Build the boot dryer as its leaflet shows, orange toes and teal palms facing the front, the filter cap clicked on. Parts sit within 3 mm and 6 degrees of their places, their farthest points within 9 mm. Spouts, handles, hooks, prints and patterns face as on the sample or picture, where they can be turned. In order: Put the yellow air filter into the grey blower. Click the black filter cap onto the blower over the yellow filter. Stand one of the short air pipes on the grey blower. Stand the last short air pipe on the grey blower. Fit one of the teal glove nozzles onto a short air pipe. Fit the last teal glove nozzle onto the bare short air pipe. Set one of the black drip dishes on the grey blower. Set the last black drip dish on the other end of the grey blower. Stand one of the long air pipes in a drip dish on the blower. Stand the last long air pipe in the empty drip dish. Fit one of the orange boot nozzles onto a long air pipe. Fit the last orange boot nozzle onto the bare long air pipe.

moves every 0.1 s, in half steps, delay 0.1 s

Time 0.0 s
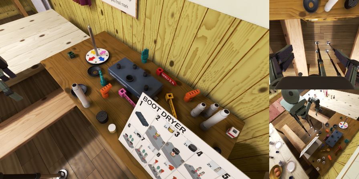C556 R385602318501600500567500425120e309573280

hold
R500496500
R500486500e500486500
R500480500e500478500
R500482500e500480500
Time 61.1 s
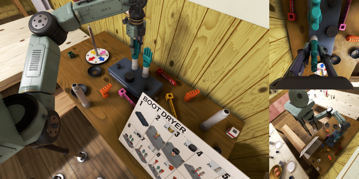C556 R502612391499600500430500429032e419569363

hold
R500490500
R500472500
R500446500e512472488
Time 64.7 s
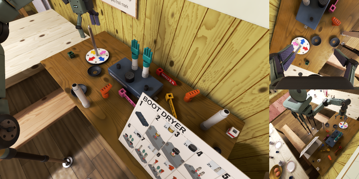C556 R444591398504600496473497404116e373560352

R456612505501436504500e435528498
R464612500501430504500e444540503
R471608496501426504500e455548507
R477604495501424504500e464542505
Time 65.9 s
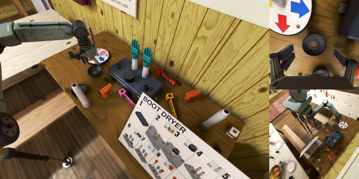C556 R434648394500600500584500445116e353577354

R500500500
hold
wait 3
R498514500
R498528502
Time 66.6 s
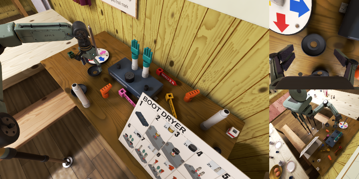C556 R434649394500600500584500445116e354577354

R498538502
R500540502
R500534500
R500524500e502504502
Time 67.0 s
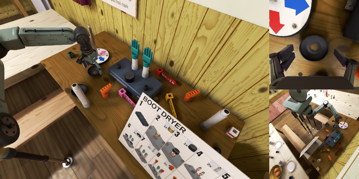C556 R434657394500600500584500445116e353582356

Re502496500
R500502500
hold
R500500500500500500470
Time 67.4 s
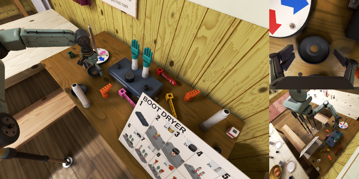C556 R434659394500600500584500445116e354582356

hold
hold
hold
hold
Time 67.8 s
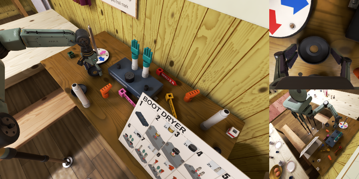C556 R434659394500600500584500445093e354582356

hold
hold
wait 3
R502476500
R506450499
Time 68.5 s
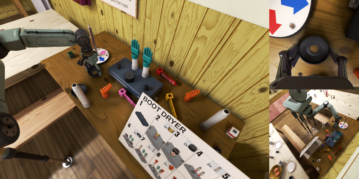C556 R434657394500600500584500445090e354581355

R526418496
R547402493
R575402490e559478513
R594410492e580484518
